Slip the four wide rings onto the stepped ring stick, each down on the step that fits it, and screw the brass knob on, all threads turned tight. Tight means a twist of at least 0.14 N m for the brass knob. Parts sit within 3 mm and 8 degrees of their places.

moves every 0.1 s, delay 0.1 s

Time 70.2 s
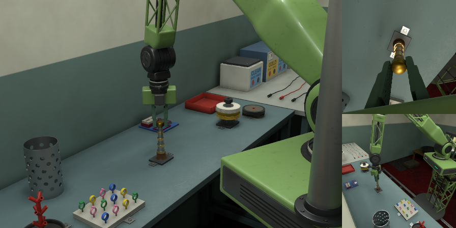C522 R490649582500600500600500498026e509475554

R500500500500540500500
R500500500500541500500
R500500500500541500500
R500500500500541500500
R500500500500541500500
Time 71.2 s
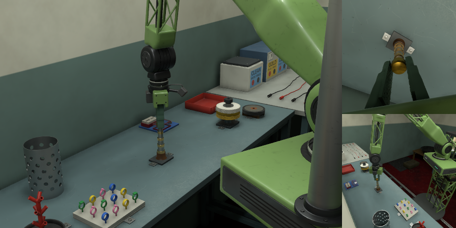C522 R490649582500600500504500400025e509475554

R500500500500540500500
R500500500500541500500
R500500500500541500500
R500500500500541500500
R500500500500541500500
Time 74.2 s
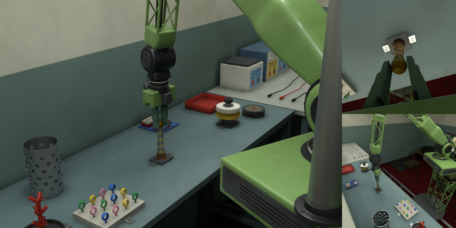C522 R490650582500600500568500573029e509476554

R500500500500466500500
R500500500500460500500
R500500500500459500500
R500500500500459500500
R500500500500459500500
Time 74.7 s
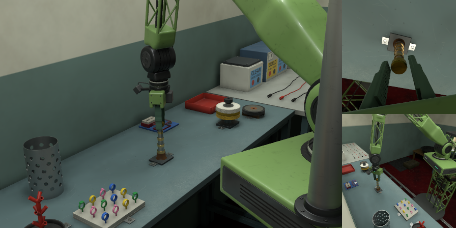C522 R490650582500600500509500600036e509476554

R500500500500459500500
R500500500500459500500
R500500500500459500500
R500500500500459500500
R500500500500459500500
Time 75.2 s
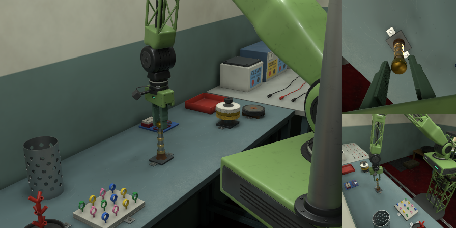C522 R490650582500600500437500578036e509476554

R500500500500459500500
R500500500500459500500
R500500500500459500500
R500500500500460500500
R500500500500460500500
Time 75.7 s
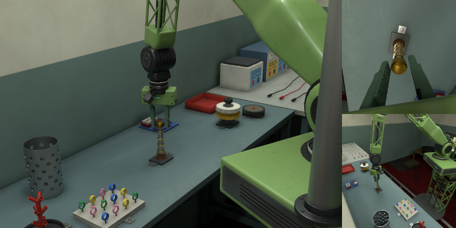C522 R490650582500600500401500512036e509476554

R500500500500459500500
R500500500500459500500
R500500500500459500500
R500500500500459500500
R500500500500459500500
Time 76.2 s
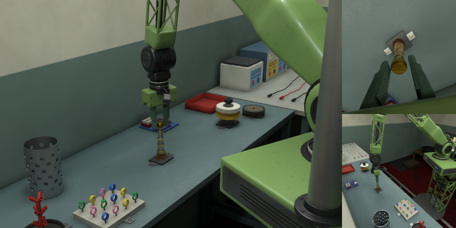C522 R490650582500600500421500439036e509476554

R500500500500459500500
R500500500500459500500
R500500500500459500500
R500500500500460500500
R500500500500470500500
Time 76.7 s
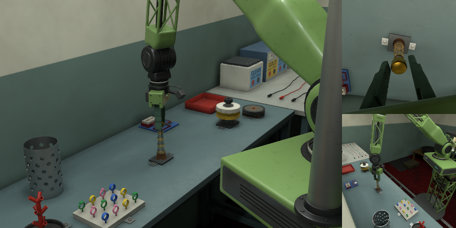C522 R490650582499600500478500402036e509476555

R500500500500484500482
R500500500500496500500
R500500500500505500500
R500500500500519500500
R500500500500533500500
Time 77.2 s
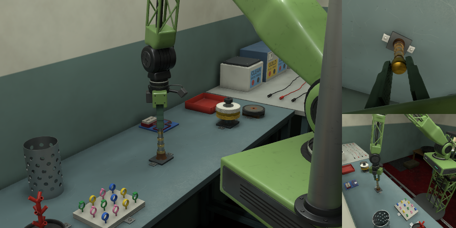C522 R490650582500600500500500400026e509476555

R500500500500540500500
R500500500500541499500
R500500500500541499500
R500500500500542500500
R500500500500542501500
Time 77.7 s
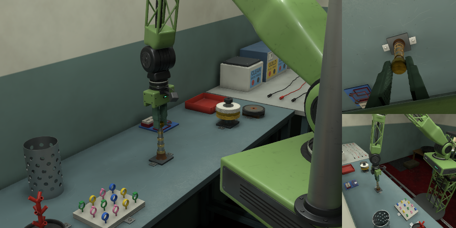C522 R490650582500600500438500421026e509476554

R500500500500541500500
R500500500500541500500
R500500500500542500500
R500500500500542500500
R500500500500541500500
